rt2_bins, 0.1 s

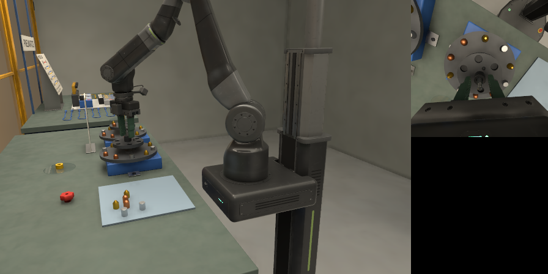R 395 -288 123, 0 0 -100, -53 85 0, 38. Base. Camera 503 847 417, -33 -90 -27, -94 34 -2

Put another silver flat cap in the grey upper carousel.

0 128 129 140 128 128 128 168 128 128 128
